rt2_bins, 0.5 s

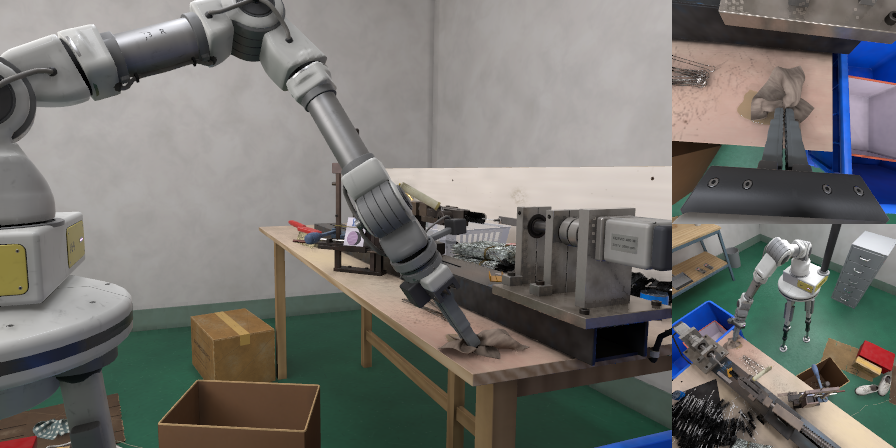R 645 -71 768, 58 -1 -82, 0 -100 1, 3. Camera 233 -695 1023, 31 95 -11, 95 -31 -1

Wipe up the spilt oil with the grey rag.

0 117 177 127 128 128 128 252
